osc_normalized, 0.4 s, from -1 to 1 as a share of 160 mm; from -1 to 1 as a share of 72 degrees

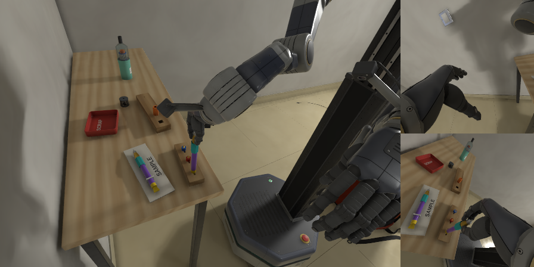R 514 62 948, 1 -3 -100, 0 -100 3, 8, tips 14 34 124, 24 58 125, 6 57 125, -10 43 56, -22 42 51. L 377 331 1044, 34 -7 -94, -78 -58 -24, 96, tips 15 12 123, 21 -106 124, 4 -106 125, -13 -107 122, -28 -104 102. Base. Camera 629 454 1323, -23 -71 -66, -97 25 7

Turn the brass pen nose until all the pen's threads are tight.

[-0.002, -0.002, 0.022, -0.001, 0.000, 0.063, 0.62, -0.006, -0.059, 0.008, 0.005, 0.054, 0.007, 0.000, 0.051, 0.004, 0.006, -0.006, 0.007, 0.000, 0.000, 0.000, 0.000, 0.000, 0.000, 0.000, 0.000, 0.000, -1.00, 0.000, 0.000, 0.000, 0.000, 0.000, 0.000, 0.000, 0.000, 0.000, 0.000, 0.000, 0.000, 0.000, 0.000, 0.000, 0.000, 0.000, 0.000]
